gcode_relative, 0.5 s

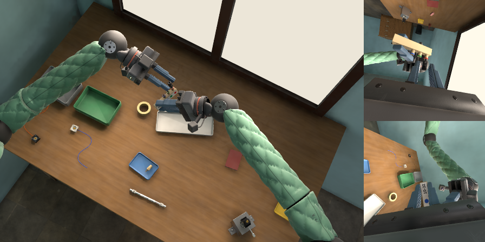R 720 -60 325, -13 92 -36, 4 36 93, 17. L 782 -62 370, -16 -94 -30, 98 -18 2, 24. Camera 242 -249 1471, 36 9 -93, 33 -94 4

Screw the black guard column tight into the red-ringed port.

T1 G91 G1 X-1.4 Y-7.6 Z1.7 A-10.6 B1.8 C-0.5 S0.0
T2 G91 G1 X-0.6 Y-2.6 Z-2.4 A19.1 B-3.4 C0.0 S23.6
